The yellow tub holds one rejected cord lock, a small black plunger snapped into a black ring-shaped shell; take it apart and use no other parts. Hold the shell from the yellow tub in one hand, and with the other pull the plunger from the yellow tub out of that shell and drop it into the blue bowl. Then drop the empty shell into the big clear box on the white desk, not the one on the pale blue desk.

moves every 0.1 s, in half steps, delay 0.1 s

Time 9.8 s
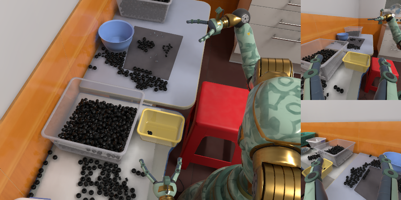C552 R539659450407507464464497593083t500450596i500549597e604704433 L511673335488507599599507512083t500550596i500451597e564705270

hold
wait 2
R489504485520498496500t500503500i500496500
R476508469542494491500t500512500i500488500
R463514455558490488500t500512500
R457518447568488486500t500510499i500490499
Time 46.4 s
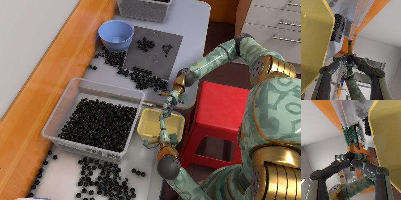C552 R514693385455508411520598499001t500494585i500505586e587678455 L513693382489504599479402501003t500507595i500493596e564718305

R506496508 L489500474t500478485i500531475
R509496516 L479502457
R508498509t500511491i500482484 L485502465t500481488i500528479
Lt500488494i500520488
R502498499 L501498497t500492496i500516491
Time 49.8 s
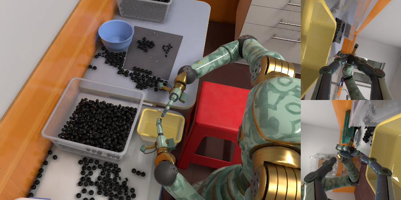C552 R515693388455508411476595521035t500473597i500519597e590679455 L511693378489504599479402501004t500508596i500493597e563718302

R502498499526496550500t500512500i500495500 L504498505
R502498499526496550500t500506500i500497499 L504498505
R502498499526496550500t500505499i500489497 L506498504
R502498499526494550500t500505500i500499500e501512493 L507498506
R502498499524494546500t500505499i500496499 L505498507
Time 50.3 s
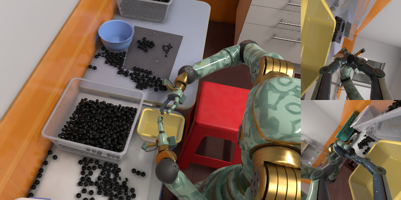C552 R515693388455508411440571537017t500483596i500511596e592683452 L511693380488504599479402501004t500508596i500493597e563718303

R502500499521496543500t500503500i500504501 L504498505
R502500499520498541500 L503498503
R502498499518498536500 L505498502
R502498499515496530500 L503498503
R502498499513498525500 L503498501
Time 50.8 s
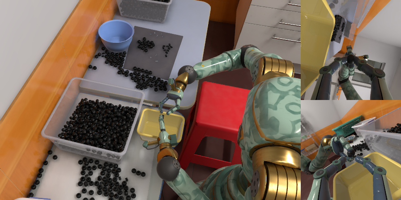C552 R516693388455508411416531545013t500488596i500512596e593687450 L512693381489504599479402501004t500508596i500493597e563718304

R501498497510498518500 L503498501
R501498497507498510500
hold
hold
R501498493503514501500
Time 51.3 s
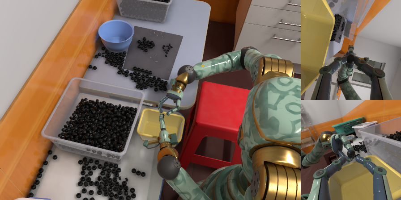C552 R515693388456508411413519545014t500488596i500512596e593688449 L513693382489504599479402501004t500508596i500493597e564718305

R502498488504524500500
R500498485504520500500
R496498486502512499500
R497498493502506499500
R500498496
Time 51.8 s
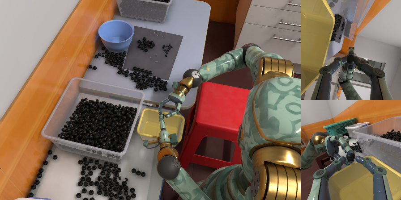C552 R515693386444510418420518557014t500488596i500512596e594686451 L513693382489504599479402501004t500508596i500493597e564718305

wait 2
R502498499
Rt500505500i500496500
R504498498
Rt500505500i500496500
Rt500505500i500496500
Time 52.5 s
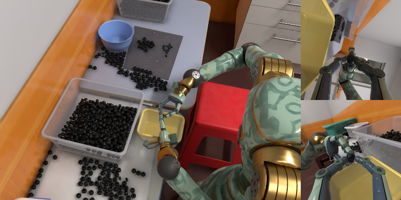C552 R515692386443511418420517558008t500491596i500510597e594685451 L513693382489504599479402501004t500508596i500493597e564718305

Rt500501500i500495500
Rt500506497i500490496
Rt500513492i500481488
Rt500519488i500474482
Ri500475482
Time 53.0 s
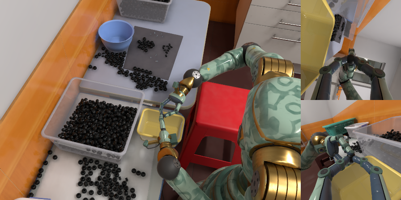C552 R515692386443511418420517558003t500493596i500507597e594685451 L513693382489504599479402501004t500508596i500493597e564718305

Rt500517490
Ri500474482
hold
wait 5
R508498508 L489500479
R513496514 L477502462
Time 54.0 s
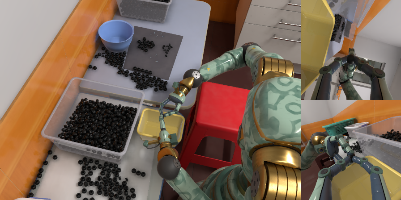C552 R515692386443511418420517558002t500495595i500507596e594685451 L513693382489504599479402502004t500508596i500493597e564718305

R511496510i500479485 L481502471
Rt500514491
R502500499t500500502i500499502
hold
Rt500501502
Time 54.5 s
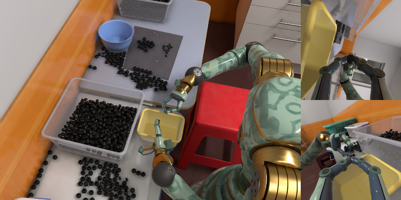C552 R516692388443511418420517558000t500497595i500503595e597684451 L509694377489504599479402502004t500508596i500493597e562717302

Rt500506497i500490495
Rt500505497i500491496 L504498500
Rt500499498i500498498 L507498506
R500498496t500493500i500506500 L508498509
R498498494t500492500i500509500 L508498509
R497500493 L510496509
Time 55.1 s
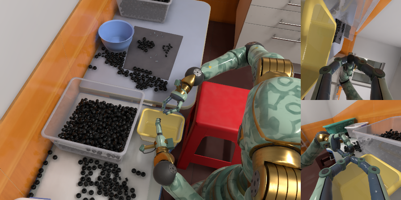C552 R516692388443511418420517558000t500494596i500504596e597684451 L510694378489504599479402501004t500508596i500493597e562718302

R496500491 L511496510
R495498489 L511498510
R496498491e488500503 L508498509
R499500492e490498502 L506498504
Re496500500 L504498500
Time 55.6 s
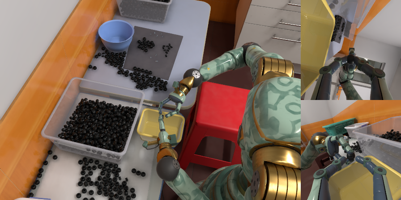C552 R515692386443511418420517558014t500488596i500512597e594685451 L512693382489504599479402501004t500508596i500493597e563718305

hold
hold
hold
Rt500505500i500495500
hold
R501498497i500495500
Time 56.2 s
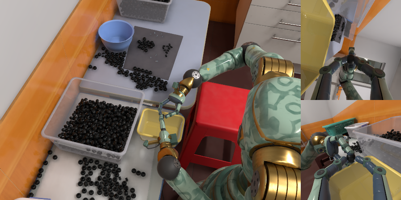C552 R515693386443511418420517558010t500490596i500511597e594685452 L513693382489504599479402501004t500508596i500493597e564718305

Rt500503500i500495500
Rt500505498i500493497
Rt500507497i500489495
Rt500509496i500488494
Ri500488494
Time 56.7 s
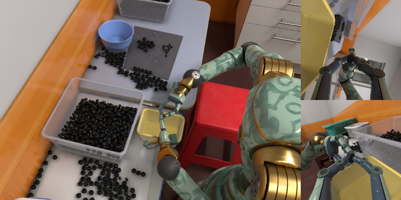C552 R515692386443511418420517558004t500493596i500508597e594685452 L513693382489504599479402501004t500508596i500493597e563718305

Rt500510496i500486494
Rt500510495i500484492
Rt500511494i500483491
Rt500512494i500481490
Rt500512494i500480489
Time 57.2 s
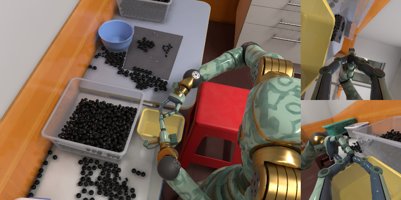C552 R515693385443511418420517558003t500494596i500508597e594685452 L513693382489504599479402502004t500508596i500493597e564718305

Rt500513493i500478487
R502498499t500514492i500477486 Lt500488494i500515492
R505498502t500515491i500476484
R505498502t500516490i500475483
Rt500517490i500474482 Lt500487493i500517491
Rt500518489i500473480
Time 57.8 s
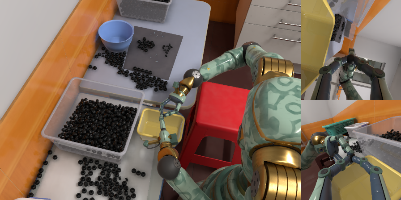C552 R515692386443511418420517558002t500494596i500507597e594684452 L513693382489504599479402502004t500508596i500493597e564718305

Ri500472479 Lt500485492i500521488
Rt500519488i500471478 Lt500483489i500524484
Rt500520487i500470476 Lt500481487i500527480
Rt500521486i500469475 Lt500479485i500530477
Ri500474478 Lt500483489i500526482
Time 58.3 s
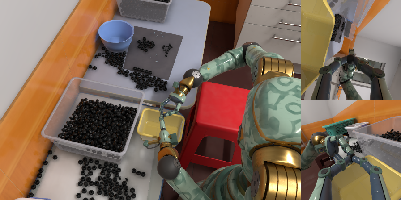C552 R515692386443511418420517558000t500498594i500503595e595684452 L513693382488504599479402502002t500506595i500493596e563718305

Rt500518486i500473476 Lt500488494i500520489
Rt500495502i500501502 Lt500491496i500515492
R503498503i500499502 Li500516492
R508498509i500498502
R511496510t500509496i500487492
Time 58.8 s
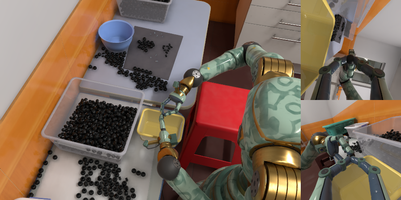C552 R515692386443511418420517558000t500494596i500504596e595684452 L513693382489504599479402501004t500507595i500492597e563718305

R511496510t500520488i500475479
R508498508t500525481i500470469
Rt500524482i500471471
Ri500472473
hold
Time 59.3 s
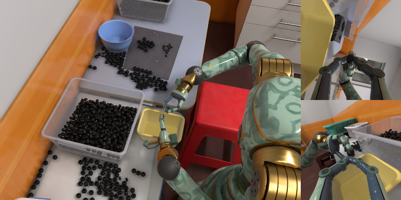C552 R517692389443511418420517558000t500496595i500501595e598683452 L513693382489504599479402501004t500507595i500492597e563718305

Rt500521484i500473476
Rt500516489i500478482
Rt500501500i500494497
Rt500474506i500525507
Rt500457503i500541505
Rt500463500i500547500
Rt500475495i500532495
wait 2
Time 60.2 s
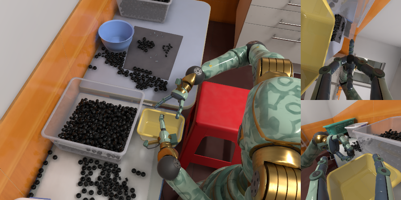C552 R517692389443511418420517558080t500454598i500544599e598683452 L513693382489504599479402501004t500507595i500492597e563718305

R502498499504500498500t500501499i500499499
R502498499507500495500t500510498i500488496
R501496497513498490500t500512496
R502496495518496486500t500511494i500491493
R501496497525494483500t500509492i500489490
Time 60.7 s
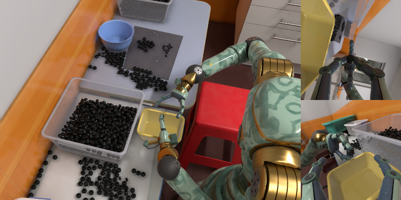C552 R517692389444517419420517558070t500458595i500539596e596679454 L513693382489504599479402501004t500507595i500492597e563718305

R501496497530492478500t500514491i500489491
R501496497533492475500i500490494
R500496496536494472500t500508496i500490497
R498496496541494469500t500510499i500490499
R498498494543492468500t500513500i500488500
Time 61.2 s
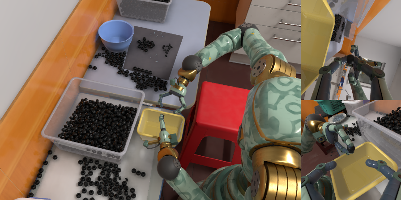C552 R517692389457550425420518558038t500475585i500524585e587669458 L513693382489504599479402501004t500507595i500492597e564718305

R498498494542492467500t500507499i500499499
R497498493544492466500t500505498i500497498
R497498493544492466500t500502500i500495500
R499498492545492468500t500495500i500495499
R499498492543492468500t500499499i500489496
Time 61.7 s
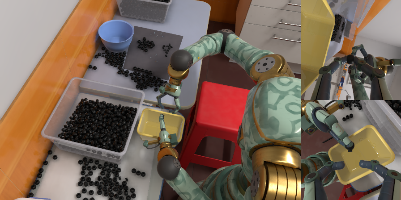C552 R516693388482585450421518559018t500487584i500515584e566673453 L513693382489504599479402501004t500507595i500492597e564718305

R499500492539492470500t500499500i500499500
R499500492536492473500t500506498i500495498
R499500492532492478500t500504501i500503503e443472470
R499500494526494480500t500502500i500497500e456462478
R500500496523496482500t500499501i500502502e465466480
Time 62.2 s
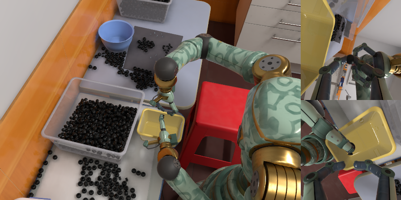C552 R516693387508598483421517559010t500488583i500509583e547670443 L513693382489504599479402501004t500507595i500492597e564718305

R500500496517498488500t500500501i500502501
R501498497510498493500e484484489
R501498497
hold
hold
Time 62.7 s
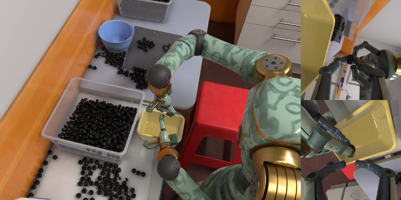C552 R515693386518598496422517560012t500488584i500511585e541664440 L513693382489504599479402501004t500507595i500492597e564718305

hold
R498502494e494496496
R495506489e491492493
R498504490
hold
hold
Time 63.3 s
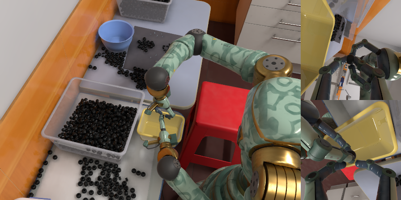C552 R515694385518598496422517560012t500488585i500511585e540663439 L513693382489504599479402501004t500507595i500492597e563718305

hold
R499500498t500505500i500495500
Re497490499
Rt500505500i500495500
Rt500499500i500498500
R502498499t500502497i500494496
Rt500506495i500490493
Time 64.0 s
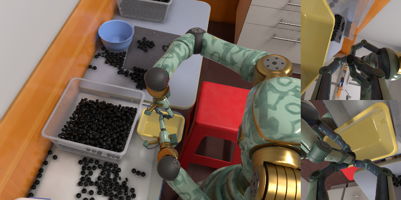C552 R514694385518598496422517560005t500492585i500508586e540661439 L513693382489504599479402501004t500507595i500492597e564718305

Rt500505496i500493495
Rt500504499i500494497
hold
R503498501t500503499i500494496
R504498505
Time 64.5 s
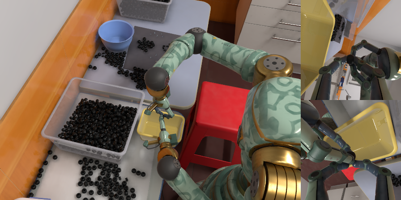C552 R514694385518598496422517560004t500493584i500507585e540661439 L513693382489504599479402501004t500507595i500492597e564718305

hold
Lt500489494i500519489
Lt500490495i500517491
hold
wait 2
R505498502t500504498i500492494
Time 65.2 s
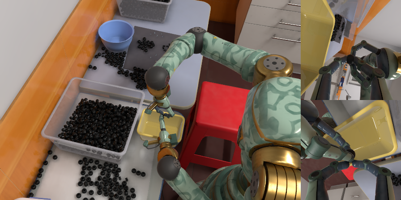C552 R515694386518598496422517560003t500493584i500507585e541661440 L513693382489504599479402501004t500507595i500492597e564718305

R506498504t500505497i500490492
Rt500506497i500489492
R503498501t500505497i500493496
Rt500506496i500491495
Rt500503502i500498503
R502498499498500501500t500494502i500507502
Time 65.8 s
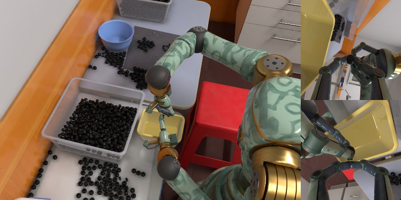C552 R515694386518598496422517560000t500495582i500503583e541661440 L513693382489504599479402501004t500507595i500492597e564718305

R502498499491502508500t500493501i500509501
R504498500479504518500
R506498504465508526500i500504500
R506500504457510532500
R506500504449510539500
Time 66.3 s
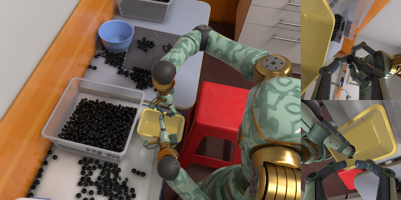C552 R516694386507598480422517560011t500489584i500511585e548663446 L513693382489504599479402501004t500507595i500492597e564718305

R505500502445512543500
R505500502442514547500
R502500499440514548500
R500498496440512548500
R499498492441512545500
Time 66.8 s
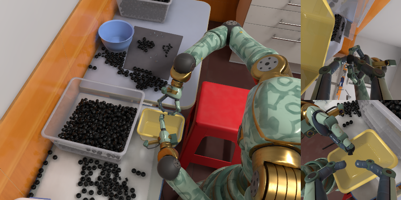C552 R516694387467571437422517560012t500488584i500511585e575666458 L513693382489504599479402501004t500507595i500492597e564718305

R499498492449510539500
R494498492458510533500
R494498492466510528500
R494498492472508525500
R498498494479506518500
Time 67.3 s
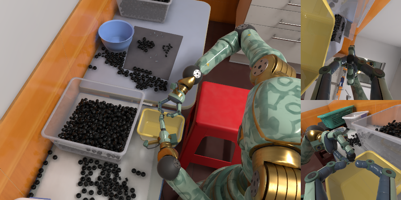C552 R514693385444523420422518560012t500488584i500511585e587671458 L513693382489504599479402502004t500507595i500492597e563718305

R501500497489502509500
R503498497497500503500
hold
hold
R500500496
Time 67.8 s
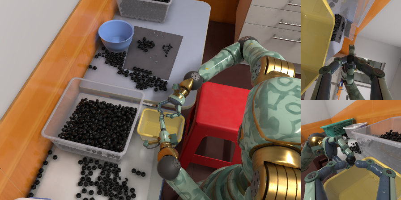C552 R514693384441511420422517560012t500488584i500511585e591680454 L513693382489504599479402501004t500507595i500492597e563718305

R498502494t500505500i500495500
hold
Rt500505500i500495500
Rt500499500i500498500
Rt500504496i500491494
